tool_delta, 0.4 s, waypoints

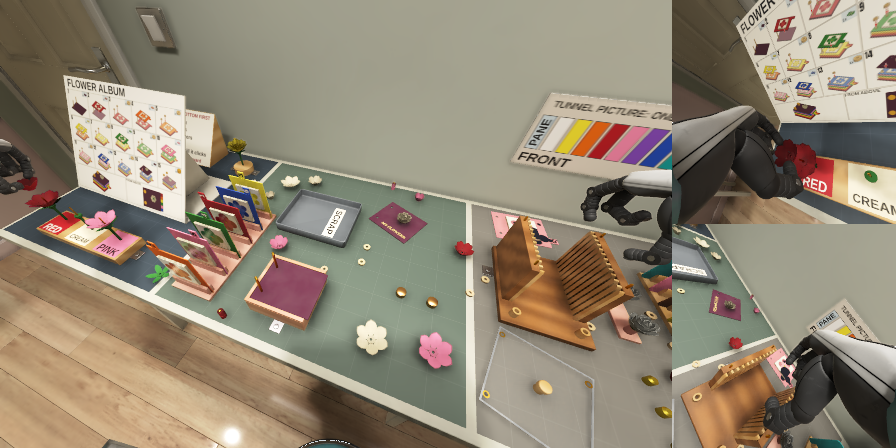R 396 266 231, 0 100 0, -3 0 100, 38, tips 15 11 114, 15 83 115, 6 44 74. L -672 319 424, 3 100 -5, 41 -6 -91, 17, tips 17 -24 106, 17 -69 108, 6 -44 68. Base. Head 11 46. Camera 448, 0 72 69, 100 0 0

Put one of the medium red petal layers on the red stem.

R500500500500500500501t500500500i500500501m500500500 L499498501500500500498t500500499i500502499m500500500
